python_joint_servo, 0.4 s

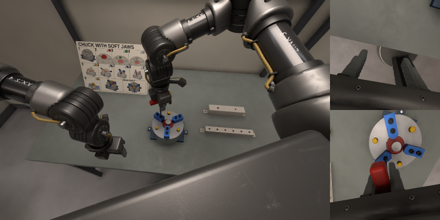R joints 104 14 -113 111 -69 6 91, 465 -114 1019, 0 -3 -100, -100 -8 0, 17. L joints 97 11 -114 136 -69 -11 9, 332 121 973, 0 0 -100, -38 -92 0, 69. Torso joints 826. Base. Head -17 56. Camera 119 -22 1511, 54 -17 -83, -30 -96 0
right.servo_j([1.817, 0.243, -1.972, 1.933, -1.198, 0.109, 1.584])
right.gripper.move(0.017)
left.servo_j([1.695, 0.194, -1.993, 2.378, -1.201, -0.199, 0.158])
left.gripper.move(0.069)
torso.move(0.826)
base.move(0.000, 0.000, 0.000)
head.move(-0.301, 0.970)

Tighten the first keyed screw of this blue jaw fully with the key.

right.servo_j([1.800, 0.245, -1.946, 1.932, -1.229, 0.109, 1.897])
right.gripper.move(0.000)
left.servo_j([1.695, 0.195, -1.994, 2.378, -1.201, -0.200, 0.156])
